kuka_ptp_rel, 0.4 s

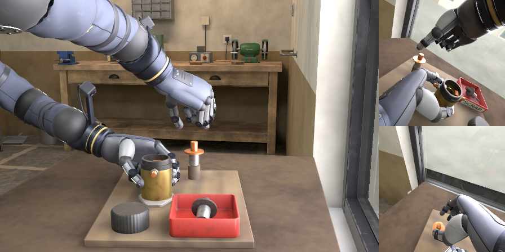R joints 92 29 -101 96 49 -54 110, 635 -13 126, 12 48 -87, 97 -26 0, 22, tips 15 21 124, 15 72 126, 7 44 74, -10 40 66, -21 39 59. L joints 44 23 -75 102 -7 -44 136, 553 -98 47, 25 -86 -44, -96 -28 0, 44, tips 16 -13 124, 24 -72 126, 7 -73 126, -10 -43 56, -22 -42 51. Torso joints 656. Base. Camera 456 -841 294, 20 96 -20, 98 -21 -1

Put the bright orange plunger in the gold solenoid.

R: PTP_REL {A1 -0.78, A2 -0.30, A3 -0.08, A4 -0.46, A5 -0.81, A6 0.29, A7 0.27}
R: GRIP(21.0)
R: SET_thumb({thumb_x 0.0, thumb_y 2.5, thumb_z 0.0})
R: SET_index({index_x 0.0, index_y -3.0, index_z -0.5})
L: PTP_REL {A1 0.00, A2 0.04, A3 0.02, A4 -0.05, A5 0.03, A6 0.10, A7 0.02}
L: GRIP(29.4)
